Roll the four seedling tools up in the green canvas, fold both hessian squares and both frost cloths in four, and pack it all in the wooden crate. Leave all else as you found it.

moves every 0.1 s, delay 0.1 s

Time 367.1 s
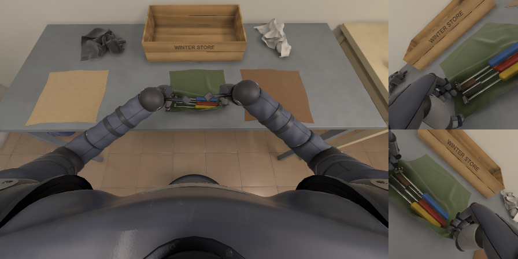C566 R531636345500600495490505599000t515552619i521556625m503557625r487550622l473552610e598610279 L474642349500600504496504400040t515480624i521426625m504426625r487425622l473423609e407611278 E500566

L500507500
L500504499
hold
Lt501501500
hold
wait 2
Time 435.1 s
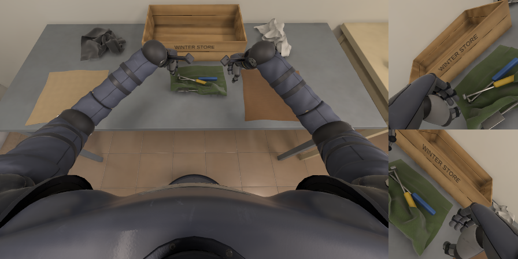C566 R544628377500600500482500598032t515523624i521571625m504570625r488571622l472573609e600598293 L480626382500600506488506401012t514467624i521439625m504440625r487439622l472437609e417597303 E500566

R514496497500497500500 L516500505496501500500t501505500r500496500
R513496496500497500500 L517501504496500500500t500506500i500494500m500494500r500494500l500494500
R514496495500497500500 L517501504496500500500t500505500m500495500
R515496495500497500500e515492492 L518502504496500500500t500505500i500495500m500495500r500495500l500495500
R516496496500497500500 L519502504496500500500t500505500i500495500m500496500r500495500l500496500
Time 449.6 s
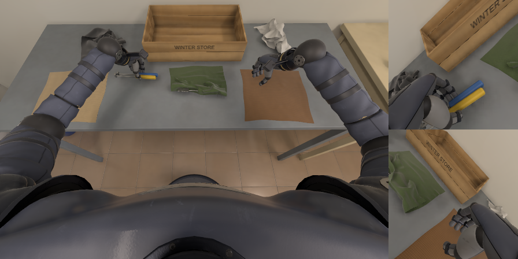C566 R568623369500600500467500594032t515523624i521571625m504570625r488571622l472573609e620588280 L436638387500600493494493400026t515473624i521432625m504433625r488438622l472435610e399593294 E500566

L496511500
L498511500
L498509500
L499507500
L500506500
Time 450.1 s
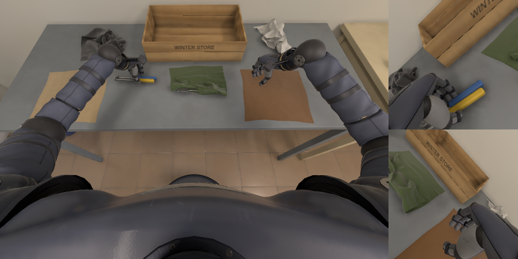C566 R568623369500600500466500594032t515523624i521571625m504570625r488571622l472573609e620588280 L434643387500600493494493400026t515473624i521432625m504433625r488438622l472435610e399594293 E500566

Lt500488497
hold
L500500499
Lt501488497
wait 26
Lt500489497
Lt500495499i500504499m500502499
Lt500501500i500499500m500499500
Lt500501500i500498500m500498500r500498500l500498500
Lt500502500i500497500m500497500r500496500l500496500
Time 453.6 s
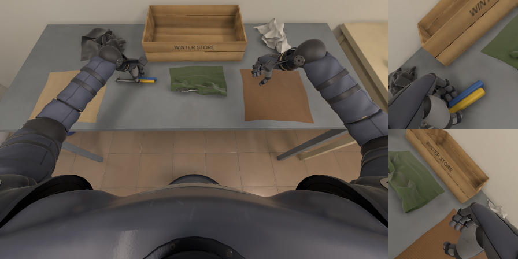C566 R568623369500600500466500594032t515523624i521571625m504570625r488571622l472573609e619588280 L434644387500600493494493400029t515475624i521431625m504431625r488438622l472435610e399595293 E500566

Lt500503500i500496500m500496500r500495500l500495500
Lt500507500i500494500m500494500r500489500l500489500
Li500496500m500496500r500490500l500490500
hold
hold
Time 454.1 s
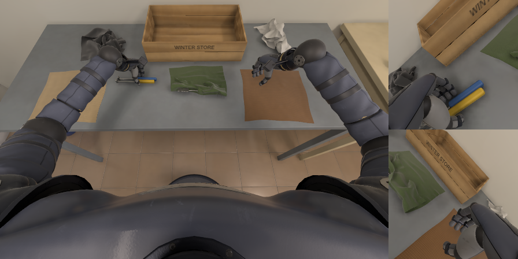C566 R568623369500600500466500594032t515523624i521571625m504570625r488571622l472573609e619588280 L434644387500600493494493400042t514481624i521425625m504425625r488425622l472422610e399595293 E500566

hold
hold
R495501501m500501500 L500493500
R489501503t500499500i500501500m500502500r500501500l500501500 L501486500501500500500
R483502505 L502481500502500500500
R478503505t500498500i500502500m500502500r500502500l500502500 L503479499502500500500
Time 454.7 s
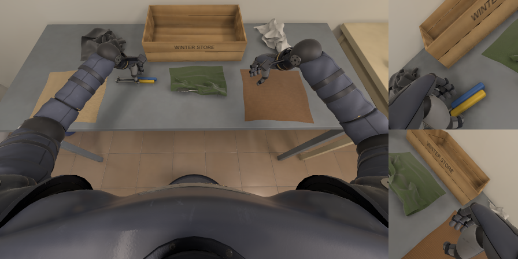C566 R565623370500600500467500594033t515523624i521571626m504571625r488572622l472573609e618589281 L435640387500600494494494400042t514482624i521425625m504425625r488424622l472422610e399594293 E500566

R474503506t500498500l500502500 L507480499502501500500
R473503507t500498500i500502500m500502500r500502500l500502500 L513482498502502500500
R472503507501501500500t500498500 L525485495502504500500
R471503506501503500500t500498500i500502500r500502500l500502500 L537487491502506500500
R472503506500504500500m500501500 L544490489501507500500
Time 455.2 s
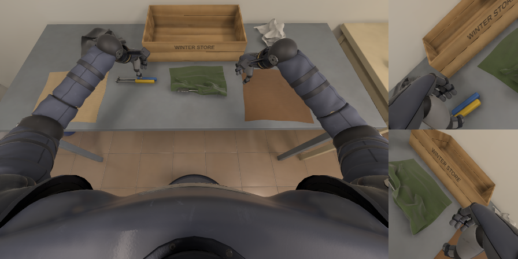C566 R548625373500600500468500595039t515520624i521574626m504574625r488575622l472576609e607595290 L446629385500600499489499401042t514482624i521425625m504425625r488424622l472422610e399593294 E500566

R475502506500503500500 L546493489501508500500e514502510
R478502505500503500500 L543495490501508500500
R482502504500503500500t500499500m500501500 L538496491500507500500
R485502503 L530497493500505500500
R490501502500501500500 L521498495500504500500
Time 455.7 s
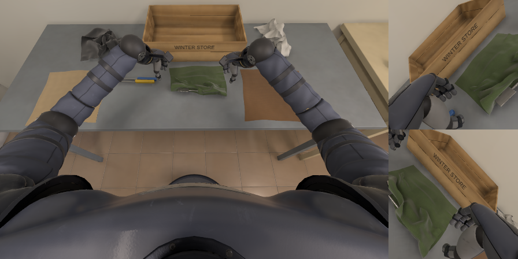C566 R538626376500600500473500596041t515519624i521575626m504575625r488576622l472577609e598597295 L467627380500600500476500403042t514482624i521425625m504425625r488424622l472422610e406595298 E500566

R495500501 L511500497
hold
hold
hold
R502500500 L506505505500499500500t501499500i500501500r500501500l500501500
R504500500 L513510510500498500500t501497500i500503500m500502500r500502500l500503500
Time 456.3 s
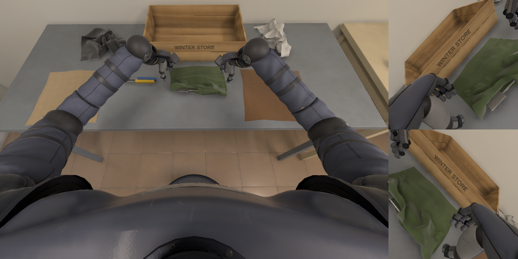C566 R536626376500600500474500597041t515518624i521575626m504576625r488576622l472577609e596598296 L471627379500600500474500403042t514482624i521425625m504425625r488424622l472422610e410596300 E500566

R506501500 L518515513500497500500t501494499i500502500m500501500
R506500499 L519518515501497500500t500498500i500502500m500502500r500502500
R504500499 L514518511501498500500t500497500i500502500m500500501
R502500500 L508517506t500501500i500501500m500501500
L504516503500499500500m500501500
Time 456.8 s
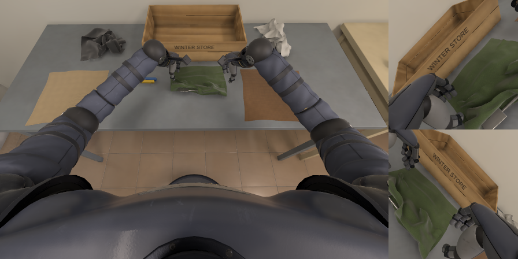C566 R538627376500600500474500597041t515518624i521575626m504576625r488576622l472577609e597598295 L479636386500600500478500402035t515477624i521428625m504427625r488427622l472425610e420598303 E500566

L501515501
L500513500
L500511499
L501508499
L500505500
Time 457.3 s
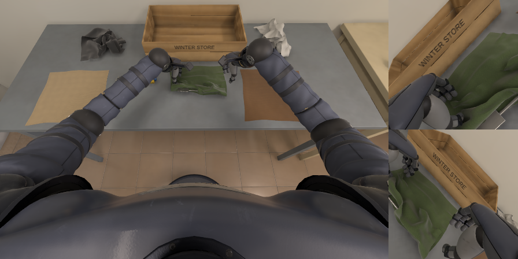C566 R538626376500600500474500597041t515518624i521575626m504576625r488576622l472577609e598598295 L480643386500600500479500402036t515479624i521428625m504428625r488427622l472425610e421600302 E500566

L500502500
hold
L500500500
hold
Lt500497500i500504500m500504500r500505500l500503500
Lt500496500i500505500r500506500l500504500
Li500505500m500505500r500506500l500504500
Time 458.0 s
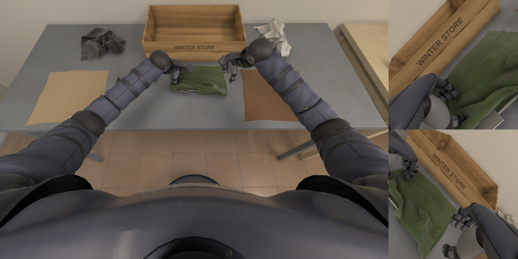C566 R538626376500600500474500597041t515518624i521575626m504576625r488576622l472577609e598598295 L480644386500600500479500402032t515477624i521430625m504430625r488430622l472426610e422600302 E500566

Lt500497500i500505500m500505500r500506500l500505500
Lt500497500i500505500m500505500r500506500l500505500
Li500505500m500505500r500506500l501506500
Lt499497500i500505500m500505500r500506499l501506500
Lt499497500i500505500m500505500r500506499l500506500
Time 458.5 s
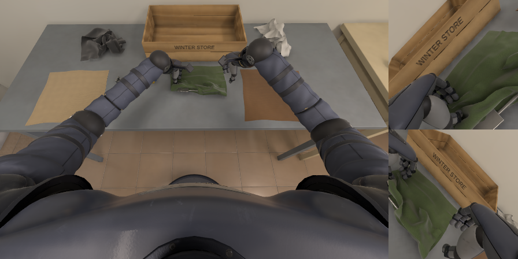C566 R538626376500600500474500597041t515518624i521575626m504576625r488576622l472577609e598598295 L480644386500600500479500402021t516473624i521438625m504437625r488439622l472434610e422600302 E500566

Lt500496500i500505500m500505500r500506500l500506500
Lt500496500i500505500m500505500l500506500
Lt500496500i500505500m500505500r500505500l500506500
Lt500496500i500506500m500505500r500505500l500506499
Lt500496500i500506499m500505500r500505500l500506499
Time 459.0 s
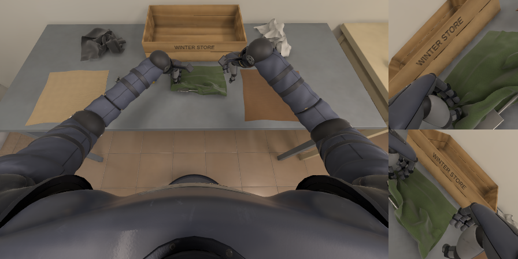C566 R538626376500600500474500597041t515518624i521575626m504576625r488576622l472577609e598598295 L480644386500600500479500402006t515467624i521446626m504446625r488448622l472444610e422600302 E500566

Lt500496500i500507498m500505500r500504500l500506500
Lt500496500m500505500
Lt500495501m500504500
Lt500494500
Lt500493500
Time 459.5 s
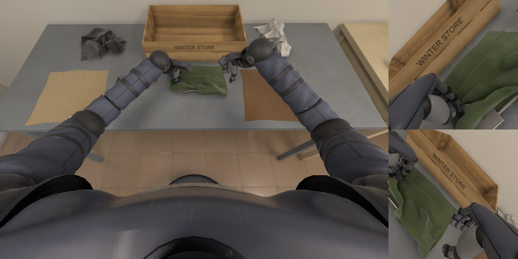C566 R538626376500600500474500597041t515518624i521575626m504576625r488576622l472577609e598598295 L480644386500600500479500402000t515463625i521452625m504452626r488453622l472451609e422600302 E500566

Lt500491499
hold
Lt501491497m500503499
Lt502485495i499506498m500504498
Lt502481493i498509497m500505497
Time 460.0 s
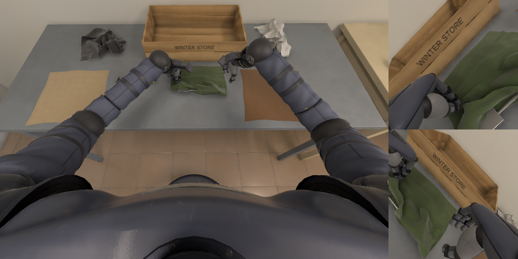C566 R538626376500600500474500597041t515518624i521575626m504576625r488576622l472577609e598598295 L480644386500600500479500402000t514458625i522451625m504453626r488453622l472451609e422600302 E500566

hold
hold
Lm501504498
hold
hold
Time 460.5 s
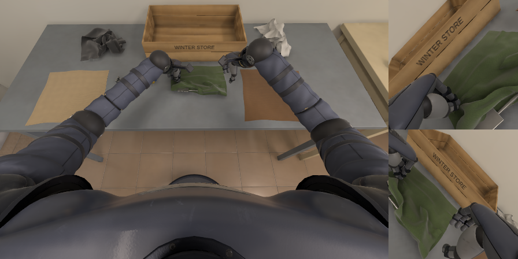C566 R538626376500600500474500597041t515518624i521575626m504576625r488576622l472577609e598598295 L480644386500600500479500402000t513456625i520450626m503453626r488453622l472451609e422600302 E500566

L499495498501500500500
L499490496502500500500
L498488495503500500500
L498488495
L498489495502500500500
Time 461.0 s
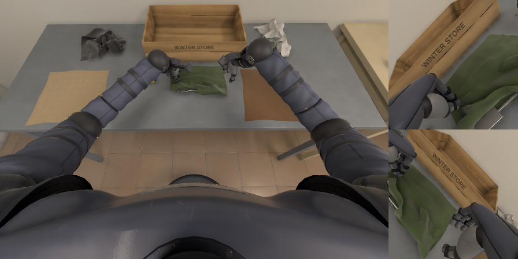C566 R538626376500600500474500597041t515518624i521575626m504576625r488576622l472577609e598598295 L480640385500600503479503402000t513456625i521450626m503453626r488453622l472451609e420600301 E500566

L499489496
L500493497501500500500t502501500i501500500m501497500r500496500l500496500
hold
hold
hold
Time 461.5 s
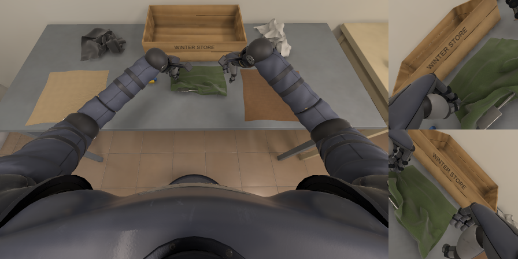C566 R538626376500600500474500597041t515518624i521575626m504576625r488576622l472577609e598598295 L479636383500600505479505402000t514457625i522448626m504450626r488449622l472448609e418600300 E500566

Lt501498499i499502499m500499499
L500500500
hold
Lt501497499i500503499m500501500
Lt501496498
hold
Lt501497499
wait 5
Lt500497499
Li500502500
hold
hold
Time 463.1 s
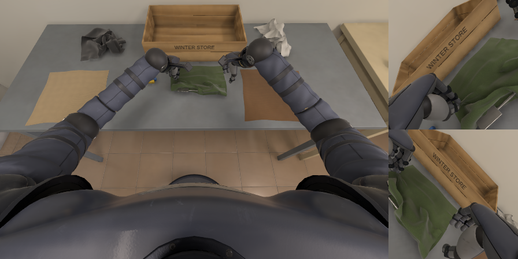C566 R538626376500600500474500597041t515518624i521575626m504576625r488576622l472577609e598598295 L479636383500600505479505402000t514457624i522448626m504450625r488449622l472447609e418600300 E500566

Lt500498499i500501499
hold
hold
L498494493502500500500t500497499i499502500e491499497
L497489486503500499500
L496487483504500500500
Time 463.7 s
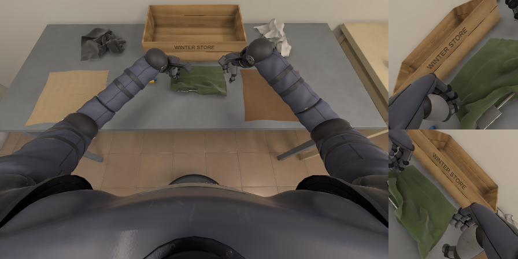C566 R538626376500600500474500597041t515518624i521575626m504576625r488576622l472577609e598598295 L479634381500600507479507403000t514457624i522448626m504450625r488449622l472447609e414600298 E500566

L496487483504500500500i500502499
L496487483503500500500t500498499
L497488485503500500500
L499493491t500498499i500499500
L499498497
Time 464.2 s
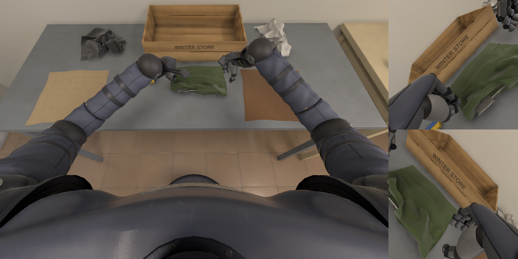C566 R538626376500600500474500597041t515518624i521575626m504576625r488576622l472577609e598598295 L477628373500599514479514403000t514459624i522451625m504451625r488449622l472447609e409601294 E500566

hold
L500500500t500496499
hold
Lt500497499
hold
hold
hold
hold
Li501498500
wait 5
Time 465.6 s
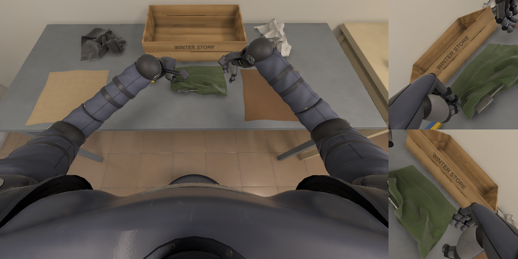C566 R538626376500600500474500597041t515518624i521575626m504576625r488576622l472577609e598598295 L477628373500599514479514403000t514459624i522451625m504451625r488449622l472447609e409601294 E500566

R499500496500501500500i500501500r500501500l500501500 L499500497498500500500i501497501
R499500491499502500500t500498500i500502500m500501500r500502500l500502500 L497500494496499500500t500500499i501496501m500498500r500499500l500498500
R498501488497503500500 L495500491495499500500t500509500i501489501m500490501r500492500l501494500
R497502486497503500500m500502500l500502500 L495501489494499500500t499506500i501492501m500495500r500496500l500495500
R497503485497503500500i500501500m500501500 L495503489494498500500t500512500i500485500m500489500r500489500l500491500
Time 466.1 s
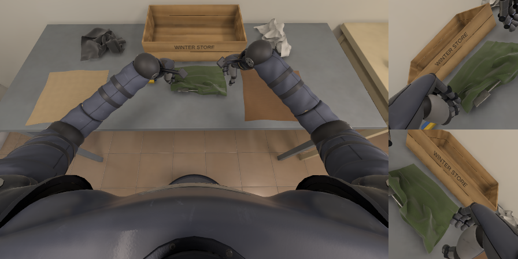C566 R537627371500600497478503597045t514517624i521577626m504577625r488577622l472579609e598599294 L475628369500600507480506402006t513464624i523443626m504444625r488444622l473443609e408601294 E500566

R498504485497503500500t501499500i500501500m500501500r500501500 L494504489494498500500t500504500i499495499m500496500r500496500l500494500
R498505486497503500500 L495504489494498500500t501510500i498490499m500489500r500491500l500492500
R499506487497502500500t500498500i500501500m500501500r500502500l500501500 L496504490494499500500t501504500i499497499m500495500r500495500l500494500
R498506487497502500500t500499500 L496505490495499500500t501511501i499490500m500489500r500489500l500488500
R498507488498502500500t500499500i500501500m500501500 L496506490496499500500t500504500i500497500m500496500r500495500l500494500
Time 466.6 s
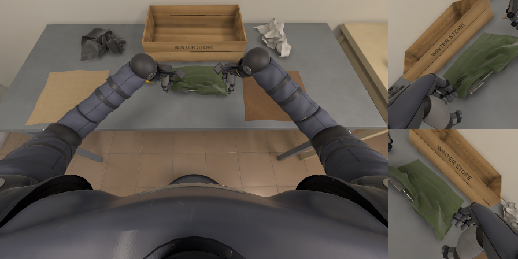C566 R537630363500600491483509598047t515515624i521578626m504578625r487579622l472581609e598601291 L473630362500600496483496401029t514475624i522431625m504432625r488432622l472430610e406601292 E500566

R498507489498502500500e503501496 L497507491496499501500t500508500i500492500m500491500r500491500l500491500
R499507489t500499500i500501500m500501500l500501500 L497507491496499501500t500503500i500497500m500497500r500496500l500497500
R499508490499501500500 L498507491497499500500t501506501i499494500m500494500r500493500l500494500
R499509489499501500500 L498508492497499500500t501503500i499497500r500497500
R499508490499501500500 L498508492t501503500i500497500m500496500r500496500l500496499
